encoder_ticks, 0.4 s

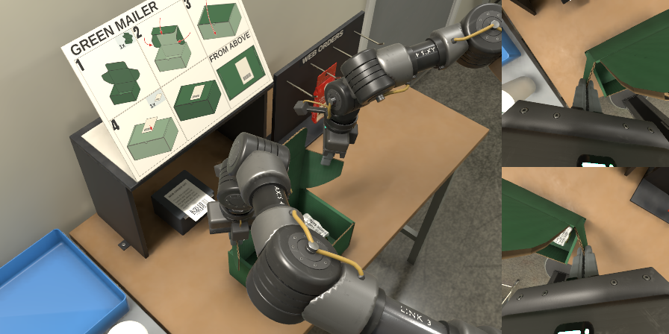R joints 112 2 -113 74 -71 22 -52, 610 -48 228, 11 4 -99, 56 -83 3, 2. L joints 114 25 -118 80 -71 22 -77, 629 248 229, 10 -4 -99, -67 -74 -3, 2. Torso joints 704. Base. Camera 213 707 1190, 41 -50 -76, -77 -63 0
3326,2069,763,2884,1243,2302,1461,2,3348,2327,703,2954,1243,2294,1169,2,704,0,0,2048

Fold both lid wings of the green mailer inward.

3334,2045,761,2902,1246,2292,1715,0,3353,2332,720,3019,1245,2253,1444,0,704,0,0,2048
